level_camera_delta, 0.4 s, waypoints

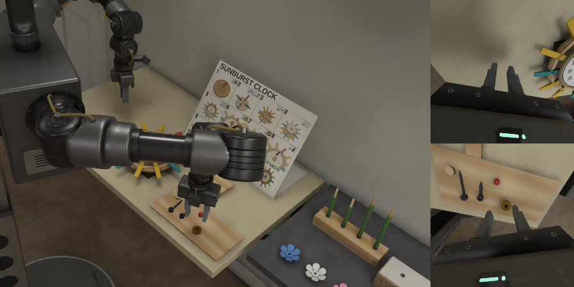R 54 1069 983, 0 100 0, 96 0 -30, 42. L -223 1040 1499, 0 100 0, 34 0 -94, 22. Base. Camera 1138, 6 63 77, 99 -10 0

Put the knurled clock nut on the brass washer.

R507526488499494500500 L500500501500500500500 B500500500
